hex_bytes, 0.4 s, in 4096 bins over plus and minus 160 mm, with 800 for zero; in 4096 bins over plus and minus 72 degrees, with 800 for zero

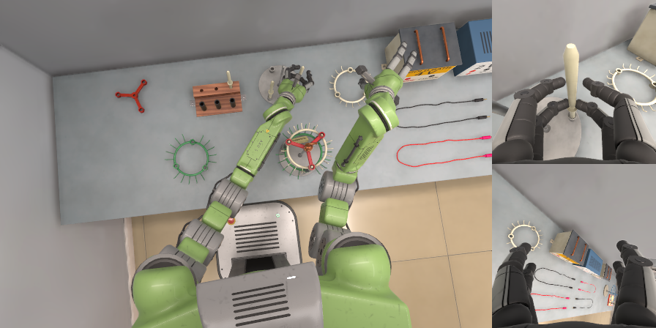R 376 948 370, 34 62 71, 53 -75 40, 126, tips 18 -74 147, 18 74 147, -18 74 147, -18 -74 147. L 178 1233 462, 39 53 75, 88 2 -47, 25, tips 18 20 147, 18 -21 147, -18 -13 143, -18 9 142. Base. Camera 1345, -2 99 11, 100 2 0

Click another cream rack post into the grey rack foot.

7FD802806800800800000800800800800800800800800800800800800800803805800800800CC98008008008008008008006AA84B80091C83C800800800
